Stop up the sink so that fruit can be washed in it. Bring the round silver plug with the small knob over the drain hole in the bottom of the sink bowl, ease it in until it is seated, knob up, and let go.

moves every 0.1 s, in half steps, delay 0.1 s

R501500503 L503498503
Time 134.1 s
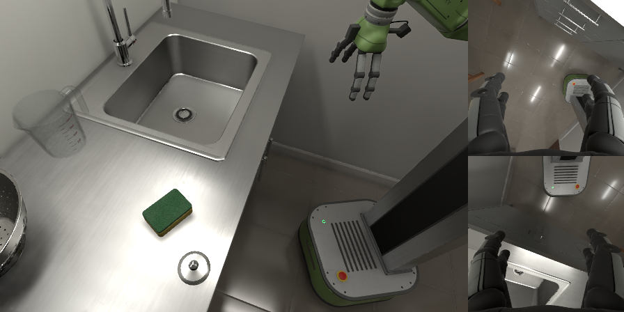C554 R578611398500600500513500401126t518426647i518574647m482574647r482426647e650576406 L539593205500600500487500599126t518574647i518426647m482426647r482574647e594553254

R491496490499498502500t500506500i500494500m500494500r500506500
R475492470498496506500t500512500i500489500m500489500r500511500 L503496503
R457486448497494509500t500511500i500489500m500489500r500511500
R442482430495492513500t500509499i500489499m500489499r500511499
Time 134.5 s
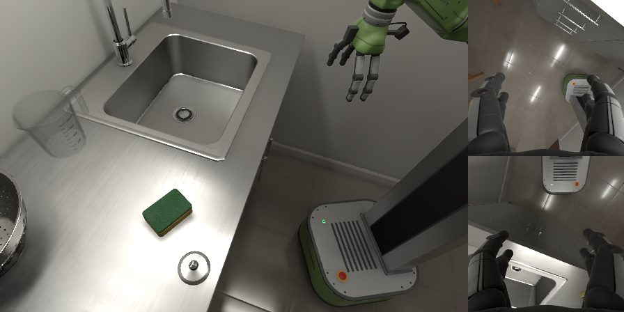C554 R575610393497600499515500401115t518435647i518565647m482565647r482435647e647577406 L539593205500600500487500599126t518574647i518426647m482426647r482574647e594553254

R434480423493492514500t500506500i500489500m500489500r500511500
R433480420493492514500t500505500i500489500m500489500r500511500
R433478420495490515500t500506500i500488500m500488500r500512500
R435478421495490515500t500507500i500489500m500489500r500511500e435504468
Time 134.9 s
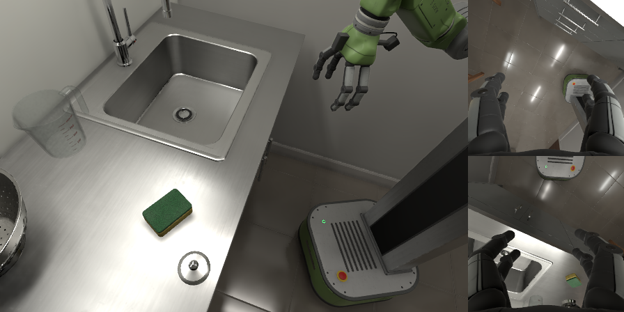C554 R560606376488599496521498402094t518443647i518553647m482553647r482447647e633580403 L539593205500600500487500599126t518574647i518426647m482426647r482574647e594553254

R435478421493492514500t500508500i500489500m500489500r500511500e440496466
R433478420492492516500t500508500i500488500m500488500r500512500e443492464
R433478420492490516500t500508500i500488500m500488500r500512500e446492461
R433478420492490516500t500509500i500488500m500488500r500512500
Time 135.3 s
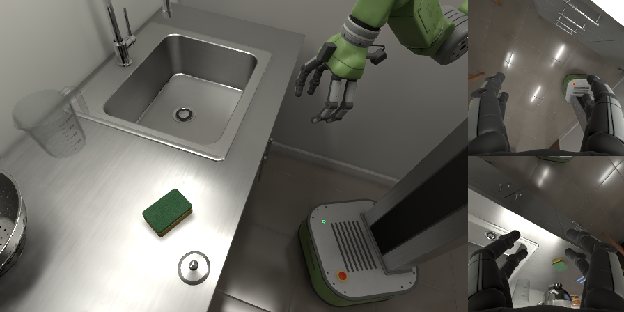C554 R545602358479597491528497404071t518453647i518539647m482539647r482461647e620579395 L539593204500600500487500599126t518574647i518426647m482426647r482574647e594553254

R433480420492490516500t500509500i500490500m500490500r500510500
R432478422492492516500t500511500i500495500m500495500r500505500
R432478422492492516500t500512500i500496500m500496500r500504500
R432478422494490517500t500501499i500497499m500497499r500503499
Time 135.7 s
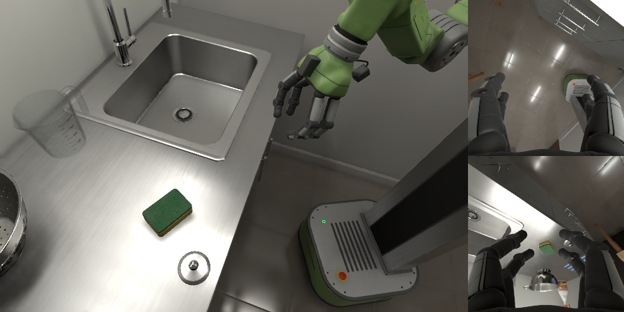C554 R530597340470594485535496406049t518464647i518529647m482529647r482471647e608577386 L539593204500600500487500599126t518574647i518426647m482426647r482574647e594554254

R435478421494490517500t500507499i500486497m500486497r500514497
R434480423492490516500t500503500i500499500m500499500r500501500
R432480422492492516500
R432478422492492516500t500502500i500501500m500501500r500499500
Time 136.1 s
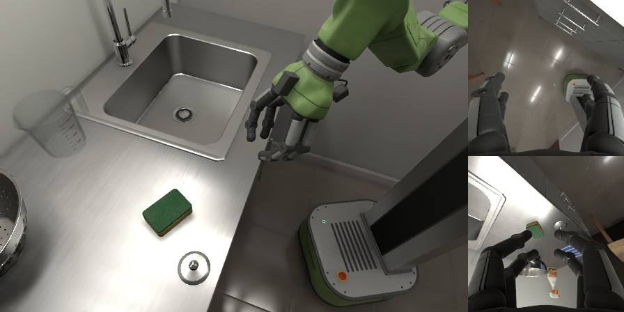C554 R515593323462590479542497409035t518471646i518522646m482522646r482478646e597573376 L539593204500600500487500599126t518574647i518426647m482426647r482574647e594554254

R432480422492490516500t500502500i500503500m500503500r500497500
R432480422494490517500i500502500m500502500r500498500
R432482422494490517500
R432484422492490516500
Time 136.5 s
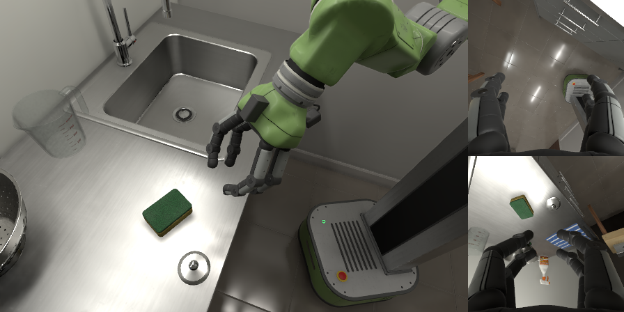C554 R500589305454585474548499412037t518473646i518526646m482526646r482474646e588565366 L538593204500600500487500599126t518574647i518426647m482426647r482574647e594554254

R439486429493492514500
R446488438493494512500
R459492453494494511500
R474496471495496509500
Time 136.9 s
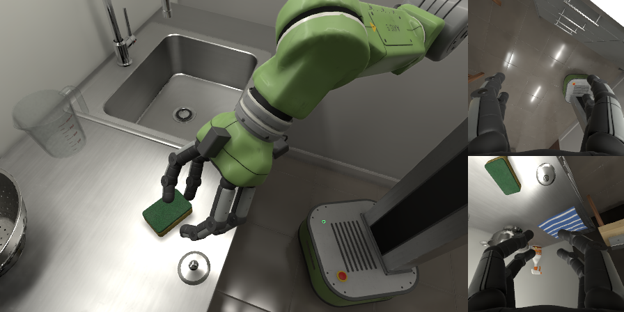C554 R487587289449580468553500415037t518473646i518527646m482527646r482473646e580552357 L538593204500600500487500599126t518574647i518426647m482426647r482574647e594554254

R488498487
hold
hold
hold
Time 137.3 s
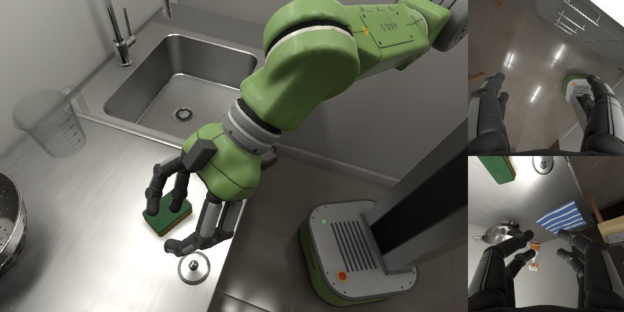C554 R484587286447578466554500416037t518473646i518527646m482527646r482473646e578546355 L538593204500600500487500599126t518574647i518426647m482426647r482574647e594554254

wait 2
R504498506
R505496508
R507496509
hold
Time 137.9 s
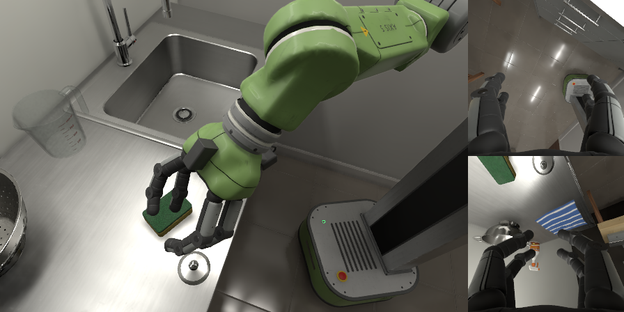C554 R484587286447578466554500416037t518473646i518527646m482527646r482473646e578547355 L538593204500600500487500599126t518574647i518426647m482426647r482574647e594554254

hold
hold
hold
R505504504 L507504505
R505516504e496508499 L506516506e500514500
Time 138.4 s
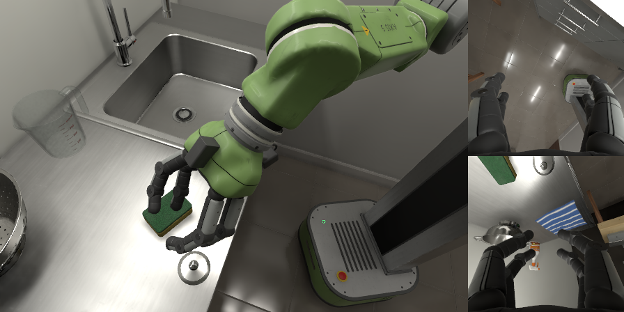C554 R484587286447578466554500416037t518473646i518527646m482527646r482473646e578548356 L538593204500600500487500599126t518574647i518426647m482426647r482574647e594554254

R505528504e496522499 L504528506e498528499
R502538505e496534499 L504538506e498538499
R502546505e496538499 L505544504e500542500
R503550503e496540499 L505548504e500544500
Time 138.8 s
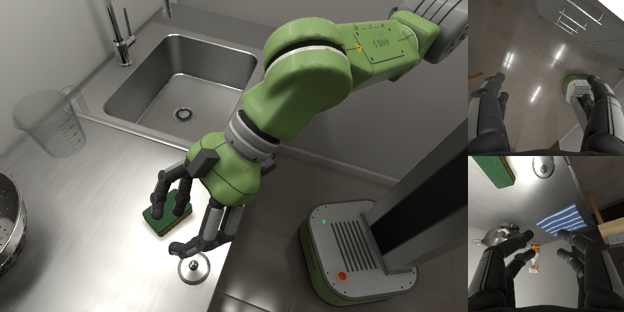C554 R484593286447578466554500416037t518473646i518527646m482527646r482473646e578553356 L539599204500600500487500599126t518574647i518426647m482426647r482574647e594560254

R505548504e497542497 L504548506e500544500
R505544504e496540499 L504544506e500544500
R505542504e496538499 L505540504e498542499
R505544504e496540499 L505542504e500542500
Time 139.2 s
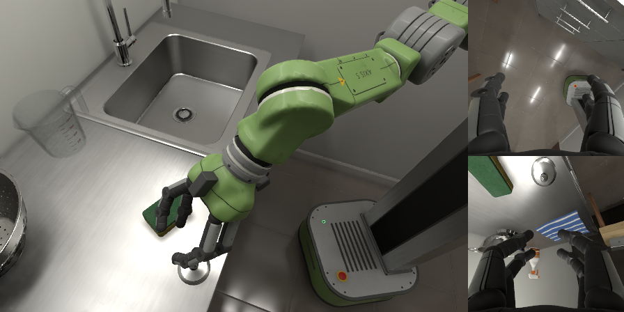C554 R484604286447578466554500416037t518473646i518527646m482527646r482473646e578564356 L538610204500600500487500599126t518574647i518426647m482426647r482574647e594570254

R503542503e496538499 L505542504e500542500
R502544505e496538499 L504542506e498542499
R502544505e496540499 L505542504e500542500
R505542504e496540499 L505542504e500542500
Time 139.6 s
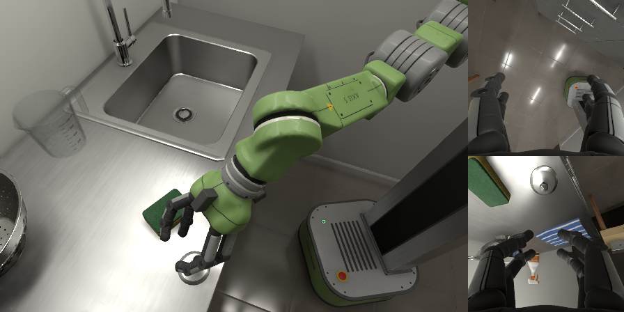C554 R484614286447578466554500416037t518473646i518527646m482527646r482473646e578573356 L539620204500600500487500599126t518574647i518426647m482426647r482574647e594580254

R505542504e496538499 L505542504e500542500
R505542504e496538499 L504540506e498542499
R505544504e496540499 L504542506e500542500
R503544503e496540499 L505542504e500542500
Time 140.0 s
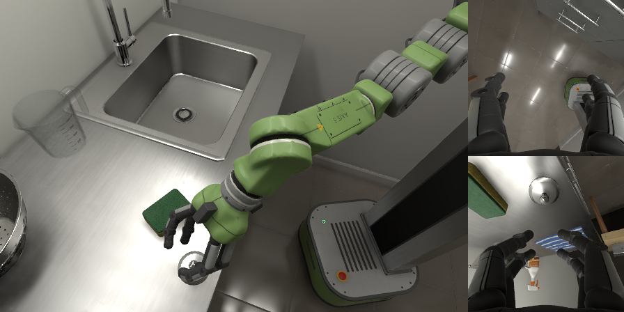C554 R484624286447578466554500416037t518473646i518527646m482527646r482473646e578583356 L539630204500600500487500599126t518574647i518426647m482426647r482574647e594590254

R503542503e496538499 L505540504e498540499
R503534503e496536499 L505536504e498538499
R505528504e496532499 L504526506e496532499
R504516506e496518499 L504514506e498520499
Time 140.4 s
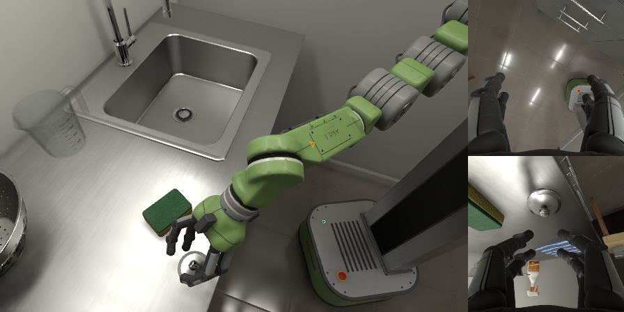C554 R484633286447578466554500416037t518473646i518527646m482527646r482473646e578593356 L539640204500600500487500599126t518574647i518426647m482426647r482574647e594600254

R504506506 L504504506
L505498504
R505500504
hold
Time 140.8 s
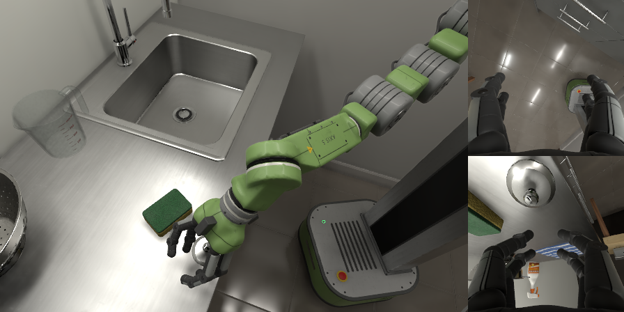C554 R484635286447578466554500416037t518473646i518527646m482527646r482473646e578596356 L539642204500600500487500599126t518574647i518426647m482426647r482574647e594602254

hold
R519502528499514502500
R536504553499530502500
R538506554499530502500
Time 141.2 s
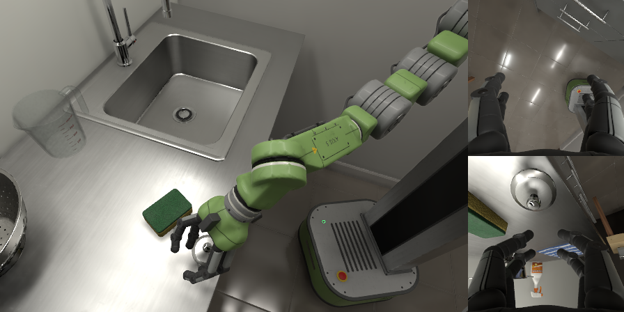C554 R486636290444577469548500412037t518473646i518527646m482527646r482473646e580599356 L538642204500600500487500599126t518574647i518426647m482426647r482574647e594602254

R526500539499522502500
R515502523499512502500
hold
hold
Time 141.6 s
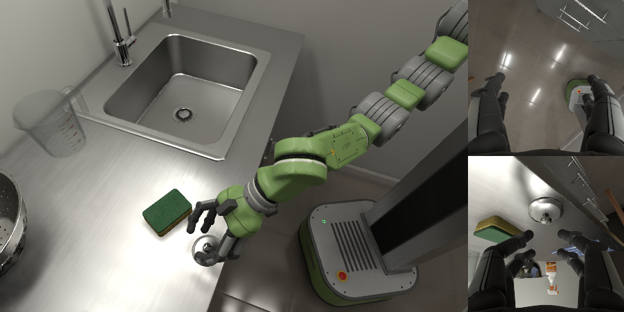C554 R491637297440576477536500407037t518473646i518527646m482527646r482473646e586610359 L539642205500600500487500599126t518574647i518426647m482426647r482574647e594602254

hold
hold
R503496503
hold
hold
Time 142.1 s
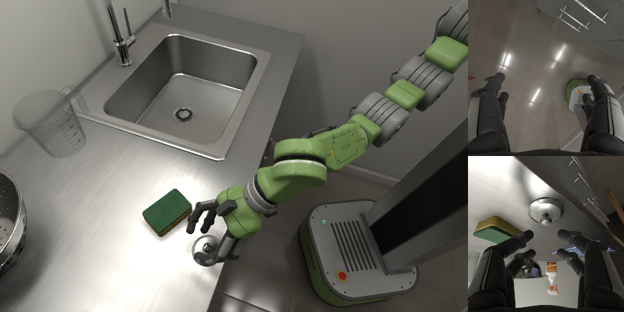C554 R491637297440576477536500407037t518473646i518527646m482527646r482473646e586610359 L539642204500600500487500599126t518574647i518426647m482426647r482574647e594602254

hold
hold
hold
R501498503
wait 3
R502518501t500504500i500496500m500496500r500504500
R500536500
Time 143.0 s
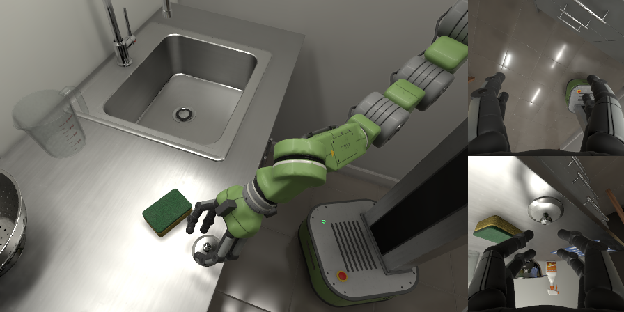C554 R490636297440576477536500407037t518473646i518527646m482527646r482473646e586610359 L539642204500600500487500599126t518574647i518426647m482426647r482574647e594602254

R501536503t500505500i500496500m500496500r500504500
R501524503500500500500t500504500i500496500m500496500r500504500
Rt500504500i500496500m500496500r500504500
R503502503t500504500i500496500m500496500r500504500
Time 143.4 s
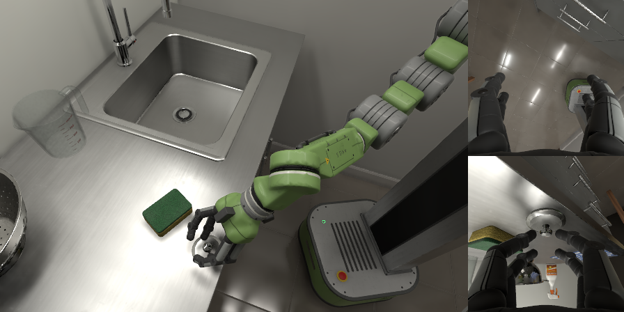C554 R490643296440577477536500407028t518479646i518522646m482522646r482478646e586612359 L539642204500600500487500599126t518574647i518426647m482426647r482574647e594602254

Rt500504500i500496500m500496500r500504500
Rt500504500i500496500m500496500r500504500
Rt500504500i500496500m500496500r500504500
Rt500502500i500499500m500496500r500504500
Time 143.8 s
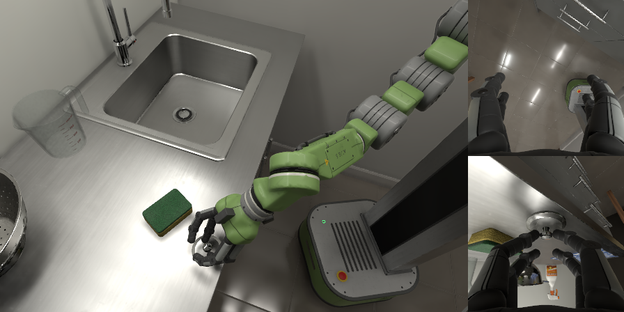C554 R490644296440577477536500407019t518483646i518518646m482518646r482482646e586613359 L539642204500600500487500599126t518574647i518426647m482426647r482574647e594602254

Rt500499500i500501500m500496500r500504500
Rm500496500r500504500
Rm500496500r500504500
Rm500496500r500504500
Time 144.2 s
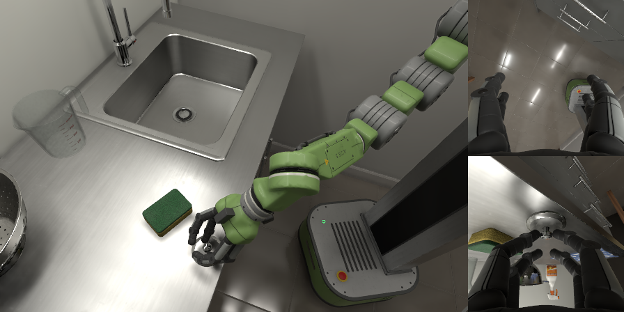C554 R490644296440577477536500407020t518483647i518519647m482513646r482487646e586613359 L539642204500600500487500599126t518574647i518426647m482426647r482574647e594602254

Rm500496500r500504500
Rm500496500r500504500
Rm500495500r500504500
Rm500495500r500505500
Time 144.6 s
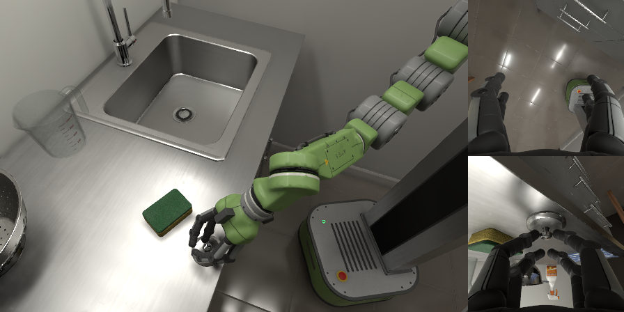C554 R490644296440577477536500407020t518483647i518519647m482509646r482491646e586613359 L539642204500600500487500599126t518574647i518426647m482426647r482574647e594602254

Rt500506498i500492497m500494497r500506497
Rt500516494i500478491m500481489r500520489
Rt500501500i500499500m500498499r500502499
Rt500509496i500486495m500485493r500515493
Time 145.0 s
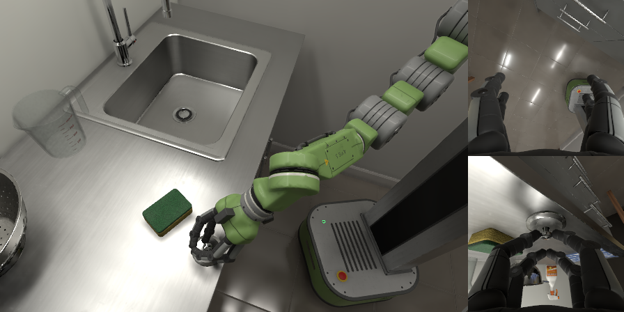C554 R490644296440577477536500407015t518485646i518516646m482506646r482494646e586613359 L539642204500600500487500599126t518574647i518426647m482426647r482574647e594602254

Rt500518491i500473487m500473484r500527484
Rt500524487i500465480m500465476r500535476
Rr500534477
R503496503i500466481m500466477
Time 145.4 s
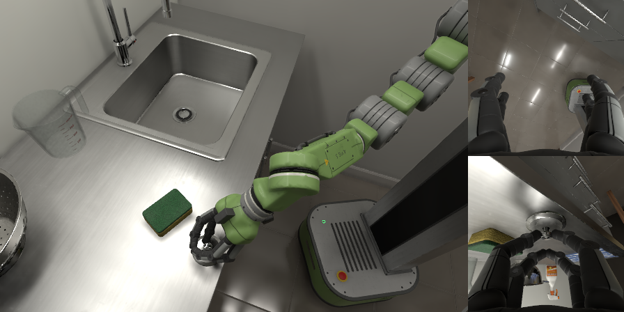C554 R490644296440577477536500407014t518486645i518516646m482505646r482495646e586613359 L539642204500600500487500599126t518574647i518426647m482426647r482574647e594602254

R502484505
R502466507
R498442518
R495426537500502500500
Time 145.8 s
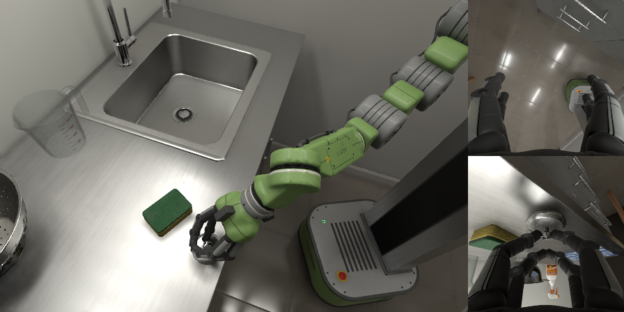C554 R490641297440577477536500407013t518486645i518516646m482505646r482495646e586612359 L539642204500600500487500599126t518574647i518426647m482426647r482574647e594602254

R489438564500506500500
R484462590500512500500
R480482603500514500500
R478492609500514500500
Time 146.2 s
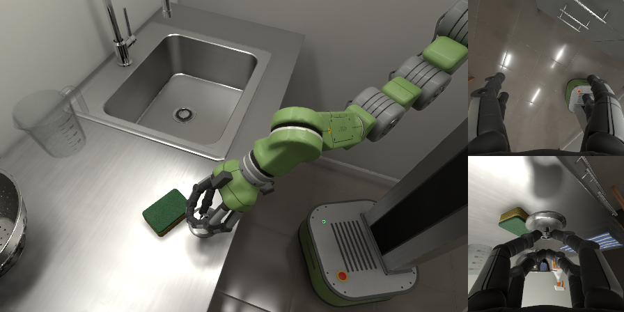C554 R487629309439576479531500405013t518486645i518516646m482505646r482495646e584610364 L539642204500600500487500599126t518574647i518426647m482426647r482574647e594602254

R478498609501514498500
R480500608501516498500
R481500606500516500500
R480498608502516501500
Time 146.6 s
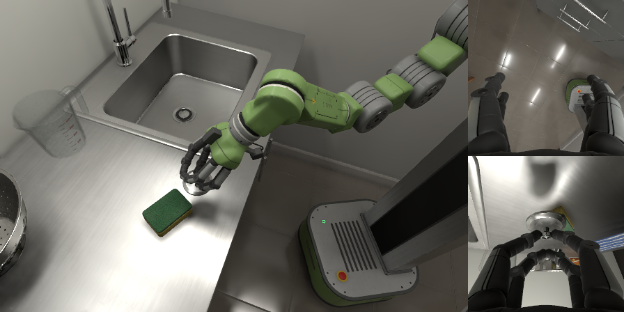C554 R482628332437577486521499402013t518486645i518516646m482505646r482495646e583614374 L539642204500600500487500599126t518574647i518426647m482426647r482574647e594602254

R479498610502516501500
R478498607500514500500
R480500608500514500500
R479498610500516500500
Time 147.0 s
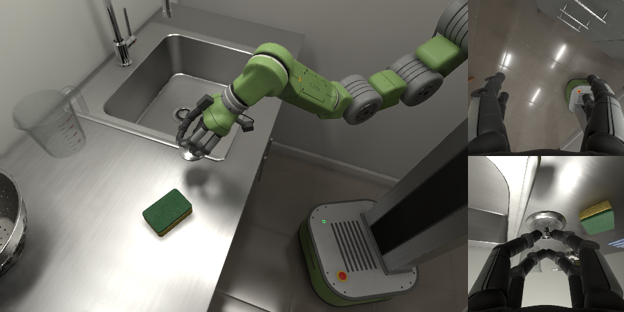C554 R477628355436576493510500401013t518486645i518516646m482505646r482495646e581617383 L539642204500600500487500599126t518574647i518426647m482426647r482574647e594602254

R478498607500516500500
R478498607500516500500
R480502608500516500500
R480508608502514501500
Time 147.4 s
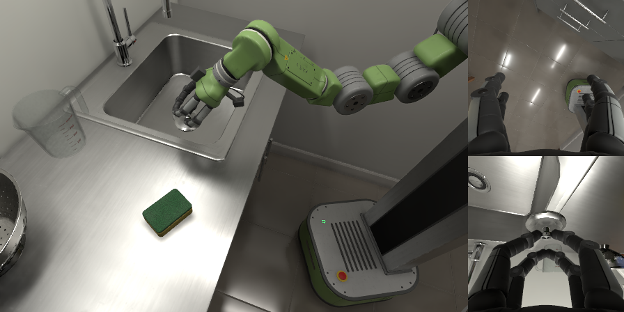C554 R472628378436577500499499400013t518486645i518516646m482505646r482495646e579617392 L539642204500600500487500599126t518574647i518426647m482426647r482574647e594602254

R479518605502514501500
R480526603500516500500
R482540598500516500500
R483548594500514500500
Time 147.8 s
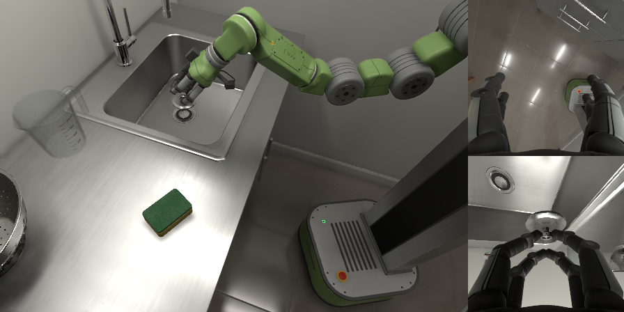C554 R467632401436577507488500401013t518486645i518516646m482505646r482495646e577618401 L539642204500600500487500599126t518574647i518426647m482426647r482574647e594602254

R486562586500514500500
R486572580499516502500
R487580570501516503500
R489586564502514501500
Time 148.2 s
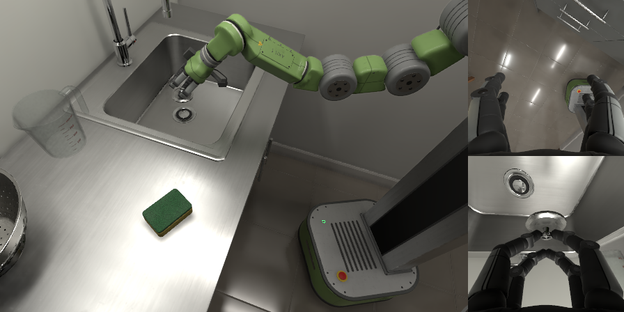C554 R463645420438577514477499403013t518486645i518516646m482505646r482495646e576621408 L539642205500600500487500599126t518574647i518426647m482426647r482574647e594602254

R490588558500512500500
R490588556499508502500
R493582549499504502500
R496568541
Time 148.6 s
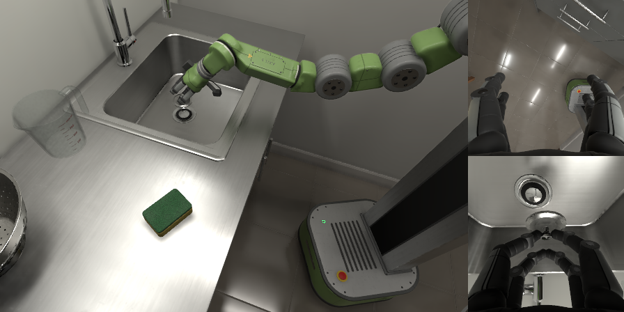C554 R460664433439577520469500405013t518486645i518516646m482505646r482495646e575623412 L539642205500600500487500599126t518574647i518426647m482426647r482574647e594602254

R495548530
R499530521
R501514509
hold
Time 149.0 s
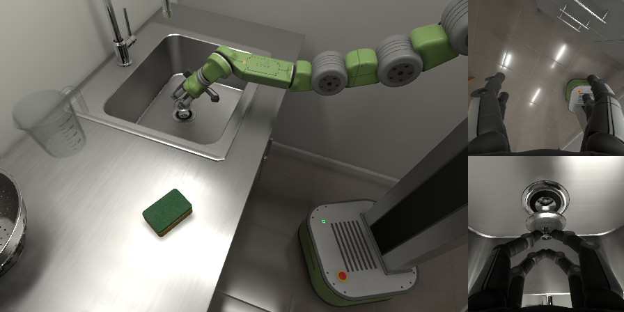C554 R459676440439577520468499405013t518486645i518516646m482505646r482495646e574623416 L539642205500600500487500599126t518574647i518426647m482426647r482574647e594602254

hold
hold
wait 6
R503498499
hold
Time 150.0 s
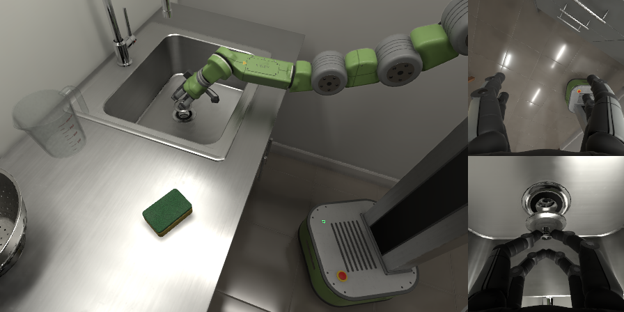C554 R459677440439577520468500405013t518486645i518516646m482505646r482495646e574623416 L539642205500600500487500599126t518574647i518426647m482426647r482574647e594602254

hold
R504498501
R504500501
R504522499
R503548497
R503546497t500522489i500466480
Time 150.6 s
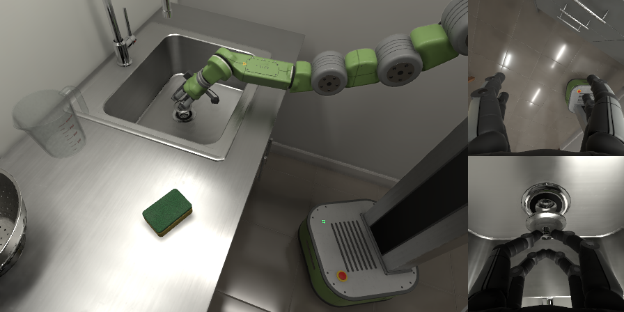C554 R459679440439577520468500405013t518486645i518516646m482505646r482495646e574623416 L539642205500600500487500599126t518574647i518426647m482426647r482574647e594602254

R503524499
R504512501
R504506501
R506506502
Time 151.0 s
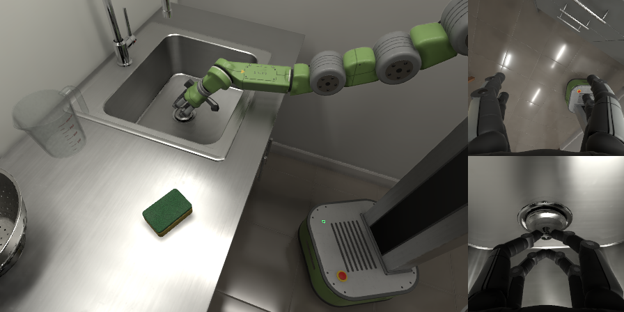C554 R459686439439577520468500405013t518486645i518516646m482505646r482495646e573623416 L539642205500600500487500599126t518574647i518426647m482426647r482574647e594602254

R508512501
R508516501
R511522500
R513530500
